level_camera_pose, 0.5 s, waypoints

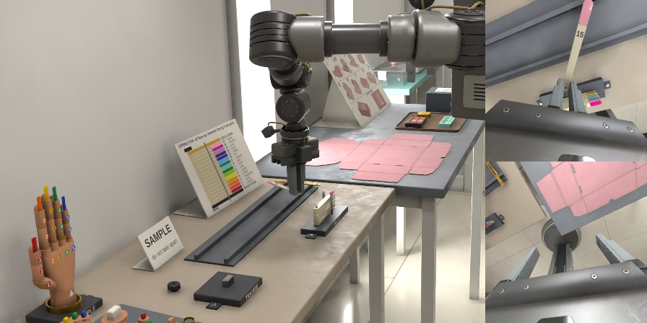R 457 369 2036, 0 100 0, 61 0 79, 110. L 99 587 1778, 0 100 0, 83 0 56, 11. Camera 665, -2 28 96, 100 6 0
R614592759500600500561500579110 L525647694500600500583500556011

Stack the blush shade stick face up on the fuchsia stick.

L533643678500600500598500481000
